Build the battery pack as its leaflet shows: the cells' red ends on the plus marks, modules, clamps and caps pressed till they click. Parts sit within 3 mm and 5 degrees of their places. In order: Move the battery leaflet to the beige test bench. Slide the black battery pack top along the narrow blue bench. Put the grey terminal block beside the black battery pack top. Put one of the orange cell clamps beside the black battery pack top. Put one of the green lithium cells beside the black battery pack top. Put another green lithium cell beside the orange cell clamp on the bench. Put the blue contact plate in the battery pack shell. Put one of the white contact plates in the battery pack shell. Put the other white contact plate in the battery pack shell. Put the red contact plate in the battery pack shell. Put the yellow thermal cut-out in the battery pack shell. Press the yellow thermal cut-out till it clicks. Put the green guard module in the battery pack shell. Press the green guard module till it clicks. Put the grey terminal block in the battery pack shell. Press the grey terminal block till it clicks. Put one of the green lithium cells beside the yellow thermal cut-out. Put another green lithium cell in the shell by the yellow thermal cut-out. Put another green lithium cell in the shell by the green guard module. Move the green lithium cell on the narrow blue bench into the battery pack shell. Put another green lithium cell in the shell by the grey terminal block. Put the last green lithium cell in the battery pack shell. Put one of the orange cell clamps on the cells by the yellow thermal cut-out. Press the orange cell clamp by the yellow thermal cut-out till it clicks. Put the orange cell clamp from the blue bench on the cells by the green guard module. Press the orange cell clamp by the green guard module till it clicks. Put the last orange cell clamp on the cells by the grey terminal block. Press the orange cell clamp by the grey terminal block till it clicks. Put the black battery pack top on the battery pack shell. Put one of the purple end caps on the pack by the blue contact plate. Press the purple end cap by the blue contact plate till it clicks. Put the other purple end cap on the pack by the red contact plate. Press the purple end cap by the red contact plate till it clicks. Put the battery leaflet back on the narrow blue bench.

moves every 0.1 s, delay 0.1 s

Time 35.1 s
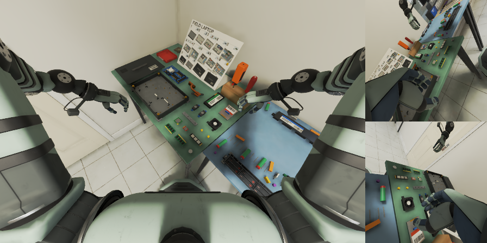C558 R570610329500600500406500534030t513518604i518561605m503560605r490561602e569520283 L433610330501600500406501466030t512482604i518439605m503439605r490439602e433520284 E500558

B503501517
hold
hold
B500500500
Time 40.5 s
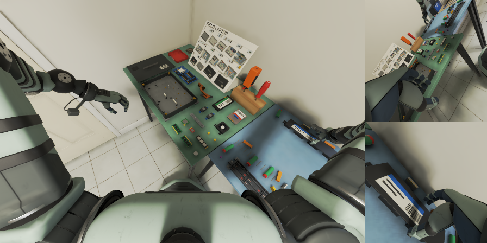C558 R672649312501600500583499556066t512500605i520579605m505579605r492534556e608548279 L433610330500600500406500466030t512482604i518439605m503439605r490439602e433520285 E500558

R499507499
hold
hold
hold
Ri500498500m500498500
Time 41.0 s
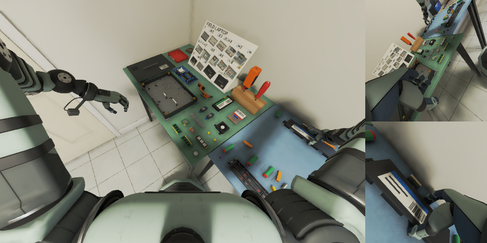C558 R672652312501600500583499556066t512500605i520579605m505579605r492534556e609551279 L433610330500600500406500466030t512482604i518439605m503439605r490439602e433520285 E500558

Rt500504500i500495500m500495500
Ri500495500m500495500
Ri500495500m500495500
Rt500503500i500495500m500495500
Rt500504500i500495500m500495500
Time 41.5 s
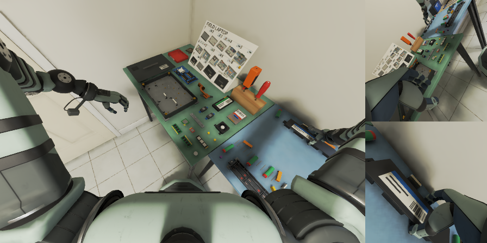C558 R672652312501600500583499556058t513503605i520574605m505574605r492534556e609551279 L433610330500600500406500466030t512482604i518439605m503439605r490439602e433520285 E500558

Rt500502500i500499500m500499500
Rt500511500i500496500m500496499r500500498
Rt501519499i499492500m500493499
Rt501521499i499490500m500491499r500500497
Rt501521498i499489499m500489498
Ri499488499r500500498
R499497499t501521498r500500498
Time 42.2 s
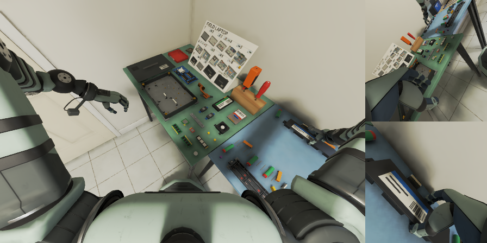C558 R672652312501600500583499556054t513505605i520571605m506571605r492534553e609551279 L433610330500600500406500466030t512482604i518439605m503439605r490439602e433520285 E500558

R499488499i499489499r500500498
R496479497
R485474491r500500498
R471475483
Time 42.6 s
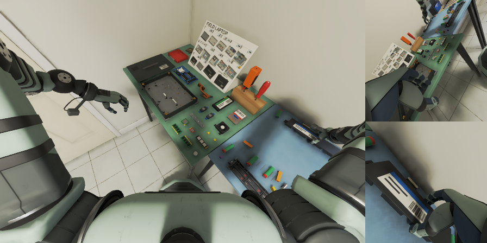C558 R670647311501600500583499556054t513505605i520571605m506571605r492534550e607548279 L432610330500600500406500466030t512482604i518439605m503439605r490439602e433520285 E500558

R459483476
R450492471r500501498
R447497468500500501500
R446498468
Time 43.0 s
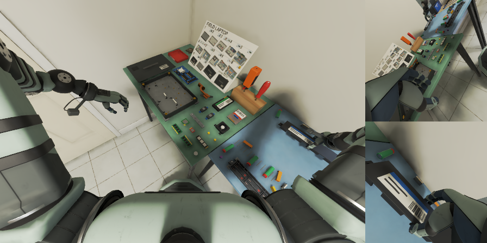C558 R653641302501600500583499556054t513505605i520571605m506571605r492535548e600534278 L433610330500600500406500466030t512482604i518439605m503439605r490439602e433520285 E500558

R446498469
R447498469r500501499
R453498472
R460500477
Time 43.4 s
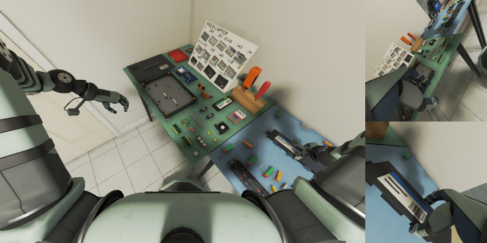C558 R631640289501600500582499557054t513505605i520571605m506571605r492536547e593526276 L433610330500600500406500466030t512482604i518439605m503439605r490439602e433520285 E500558

R476506486
R490511494
R498509498
hold
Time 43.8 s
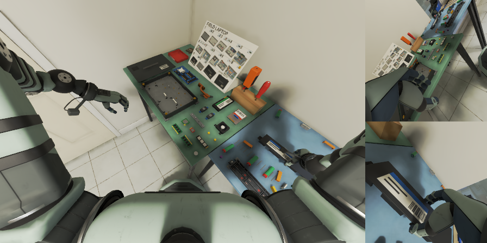C558 R622643284500600500582500557054t513505605i520571605m506571605r492536547e593526276 L433610330500600500406500466030t512482604i518439605m503439605r490439602e433520285 E500558

hold
hold
R500500498503501502500
R501503498506502503500
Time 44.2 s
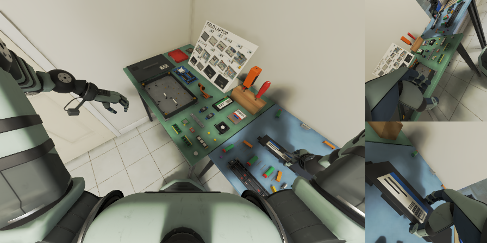C558 R622643284500600500582500557054t513505605i520571605m506571605r492536547e594527276 L433610330501600500406501466030t512482604i518439605m503439605r490439602e433520285 E500558

R501507497
R500510498
R500511499
R499511499
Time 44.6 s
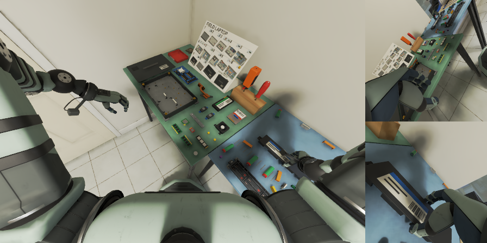C558 R622647284497600505583499555054t513505605i520571605m506571605r492536547e600530273 L433610330500600500406500466030t512482604i518439605m503439605r490439602e433520285 E500558

R499511499
R500510499
R500506498
hold
